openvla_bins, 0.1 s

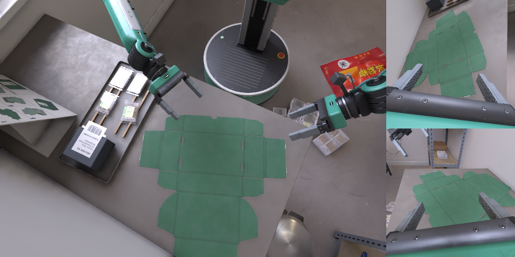R -16 -76 724, 69 72 8, -61 64 -46, 110. L 296 -11 662, -76 34 56, 35 -52 78, 110. Base. Camera 1588, -7 -31 -95

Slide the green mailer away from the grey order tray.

125 132 126 115 95 124 255 119 130 128 110 155 141 255 128 128 128
